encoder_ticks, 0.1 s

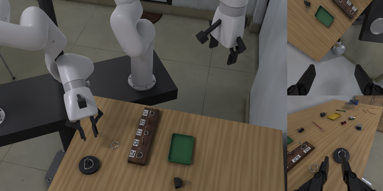R joints 69 27 11 129 90 -62 -28, 378 24 93, 86 2 -51, 3 -100 0, 31. L joints -51 -23 19 113 10 88 -118, 391 485 322, 4 -3 -100, -99 -11 -4, 89. Camera 1092 -41 1009, -64 24 -73, 34 94 0
2834,2361,2174,3520,3073,1346,1735,31,1464,1782,2259,3336,2164,3052,705,89

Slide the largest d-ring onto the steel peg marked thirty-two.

2842,2389,2176,3497,3108,1315,1745,31,1464,1782,2259,3336,2164,3052,705,89
